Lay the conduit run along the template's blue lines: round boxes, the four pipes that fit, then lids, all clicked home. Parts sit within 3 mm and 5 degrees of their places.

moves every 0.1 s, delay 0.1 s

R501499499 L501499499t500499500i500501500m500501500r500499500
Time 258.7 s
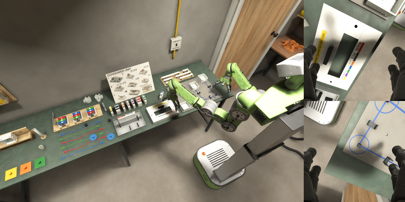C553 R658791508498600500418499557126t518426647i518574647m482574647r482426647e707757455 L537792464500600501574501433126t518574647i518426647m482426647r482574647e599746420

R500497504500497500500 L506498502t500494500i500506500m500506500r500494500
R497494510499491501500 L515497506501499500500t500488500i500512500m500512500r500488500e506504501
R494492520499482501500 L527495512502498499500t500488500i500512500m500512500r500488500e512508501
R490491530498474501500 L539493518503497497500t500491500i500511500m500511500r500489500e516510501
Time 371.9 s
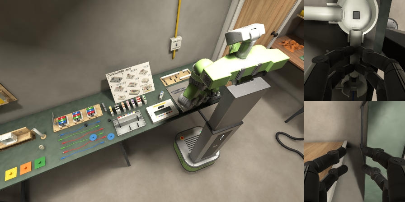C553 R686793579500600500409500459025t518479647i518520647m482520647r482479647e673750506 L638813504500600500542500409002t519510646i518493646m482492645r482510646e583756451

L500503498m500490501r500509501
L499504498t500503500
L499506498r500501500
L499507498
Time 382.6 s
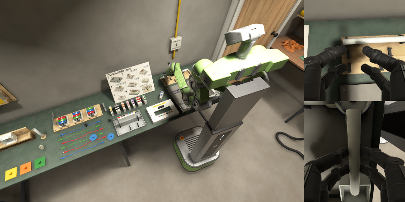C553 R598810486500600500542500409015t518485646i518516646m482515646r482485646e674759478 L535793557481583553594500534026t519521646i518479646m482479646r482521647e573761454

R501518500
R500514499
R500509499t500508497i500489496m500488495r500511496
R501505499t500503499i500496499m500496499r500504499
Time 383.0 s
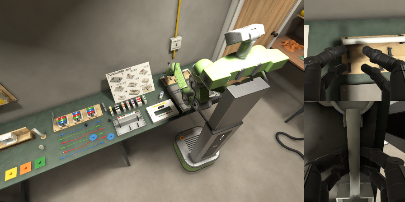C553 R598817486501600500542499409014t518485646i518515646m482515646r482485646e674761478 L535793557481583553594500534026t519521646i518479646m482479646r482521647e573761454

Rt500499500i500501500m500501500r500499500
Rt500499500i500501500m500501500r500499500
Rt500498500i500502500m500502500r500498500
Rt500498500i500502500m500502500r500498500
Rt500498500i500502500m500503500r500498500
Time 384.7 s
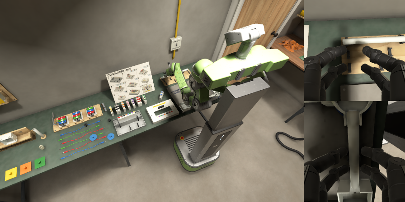C553 R598813486500600500542500409020t518482646i518518646m482518647r482482646e674761478 L535793557481583553594500534026t519521646i518479646m482479646r482521647e573761454

R500496500501500500500t500504500i500496500m500495500r500504500
R500498499t500504500m500495500r500504500
Rt500504500i500496500m500495500r500504500
Rt500504500i500496500m500495500r500504500
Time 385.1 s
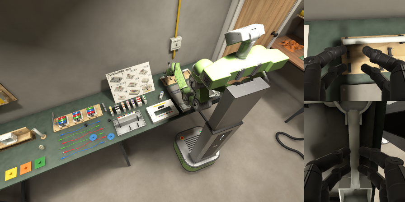C553 R598811486500600500541501409012t518487646i518514646m482512647r482486646e674760478 L535793557481583553594500534026t519521646i518479646m482479646r482521647e573761454

R501500499t500504500m500495500r500504500
R501501499t500504500i500496500m500495500r500504500
R501502500t500504500i500496500m500495500r500504500
R501503500t500504500r500504500
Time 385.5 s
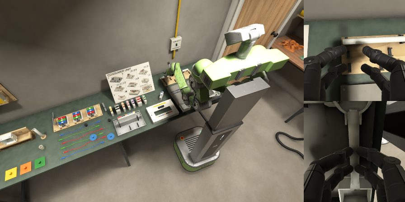C553 R598812486500600500541501409003t518492646i518510646m482507647r482490646e674760478 L535793557481583553594500534026t519521646i518479646m482479646r482521647e573761454

R500505499t500504500i500496500r500504500
R500506499i500496500r500505500
R500507499i500495500
R501510500t500504498i500495498m500494498r500506497
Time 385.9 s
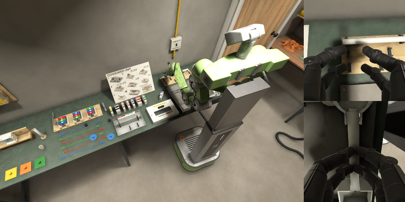C553 R598813486499600500542501409000t518495647i518508647m482505646r482492647e674761478 L535793557481583553594500534026t519521646i518479646m482479646r482521647e573761454

R501512500t500507497i500491496m500490496r500510495
R502514500
R501515500
hold
hold
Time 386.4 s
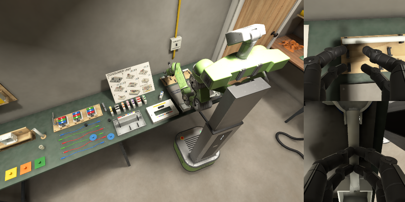C553 R598813486498600501542501409000t519494647i518508647m482506646r482491647e674761478 L536793557481583553594500534026t519521646i518479646m482479646r482521647e573761454

R501511500
R501507500t500506497i500492496m500490497
R501504500t500501499i500497498m500496499r500505497
R500501499t500492499i500506499m500507500r500496498
Rt500486500i500513500m500514501r500489499
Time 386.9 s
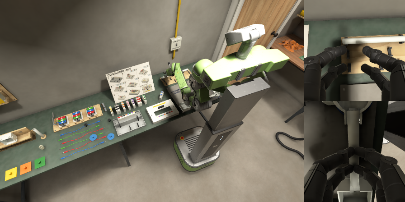C553 R598813486499600500542501409000t519495647i518507646m482506646r482491647e674761478 L535793557481583553594500534026t519521646i518479646m482479646r482521647e573761454

R500502500t500486500m500516501r500488500
R501503500i500509501m500511501
R502505499
R502506499
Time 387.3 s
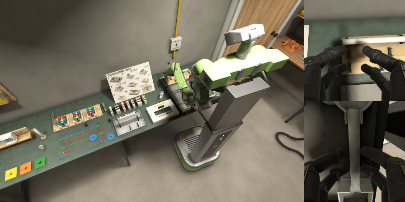C553 R597814486500600500542500409023t518480646i518519646m482519647r482481646e674761478 L535793557481583553594500534026t519521646i518479646m482479646r482521647e573761454

R501507500
R500506500
R500504500
hold
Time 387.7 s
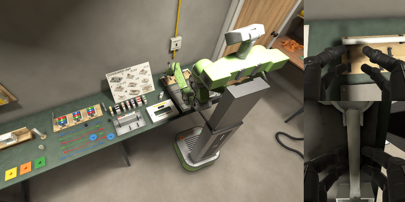C553 R598817486500600500542500409025t518479646i518520647m482521647r482480646e674762478 L535793557481583553594500534026t519521646i518479646m482479646r482521647e573761454

R501500499
R501500499t500502500i500497500m500497500r500502500
Rt500504500i500495500m500495500r500504500
Rm500495500
